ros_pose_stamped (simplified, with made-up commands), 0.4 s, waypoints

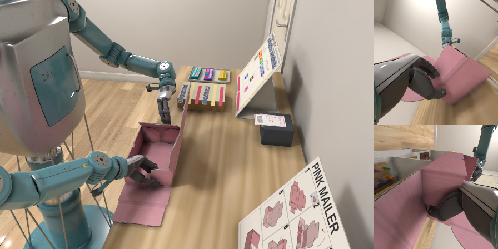R 453 -97 821, 77 6 -63, -6 100 2, 11, tips 15 32 123, 21 70 129, 4 45 124. L 440 129 894, 26 -51 -82, -4 85 -53, 40, tips 15 -19 124, 21 -72 124, 4 -76 125. Base. Camera 646 -760 1489, -12 82 -56, 99 15 1
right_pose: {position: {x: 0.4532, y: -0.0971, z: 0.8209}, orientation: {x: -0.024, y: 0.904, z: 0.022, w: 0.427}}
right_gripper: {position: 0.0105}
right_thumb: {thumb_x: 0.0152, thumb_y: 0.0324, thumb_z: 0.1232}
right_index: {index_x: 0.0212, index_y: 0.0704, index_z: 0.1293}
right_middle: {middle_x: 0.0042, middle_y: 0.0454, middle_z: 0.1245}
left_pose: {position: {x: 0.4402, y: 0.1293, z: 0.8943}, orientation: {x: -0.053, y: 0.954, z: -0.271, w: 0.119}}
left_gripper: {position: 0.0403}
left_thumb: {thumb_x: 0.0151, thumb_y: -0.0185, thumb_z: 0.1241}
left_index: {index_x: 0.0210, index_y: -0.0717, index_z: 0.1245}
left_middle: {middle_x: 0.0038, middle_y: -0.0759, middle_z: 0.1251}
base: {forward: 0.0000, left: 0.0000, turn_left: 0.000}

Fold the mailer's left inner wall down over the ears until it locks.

right_pose: {position: {x: 0.4496, y: -0.1006, z: 0.8063}, orientation: {x: -0.030, y: 0.906, z: 0.015, w: 0.423}}
right_gripper: {position: 0.0000}
right_thumb: {thumb_x: 0.0168, thumb_y: 0.0395, thumb_z: 0.1213}
right_index: {index_x: 0.0267, index_y: 0.0766, index_z: 0.1292}
right_middle: {middle_x: 0.0049, middle_y: 0.0402, middle_z: 0.1223}
left_pose: {position: {x: 0.4479, y: 0.1012, z: 0.8719}, orientation: {x: -0.051, y: 0.969, z: -0.192, w: 0.149}}
left_gripper: {position: 0.0425}
left_thumb: {thumb_x: 0.0150, thumb_y: -0.0185, thumb_z: 0.1241}
left_index: {index_x: 0.0208, index_y: -0.0779, index_z: 0.1262}
left_middle: {middle_x: 0.0038, middle_y: -0.0757, middle_z: 0.1250}
base: {forward: 0.0001, left: -0.0001, turn_left: 0.000}
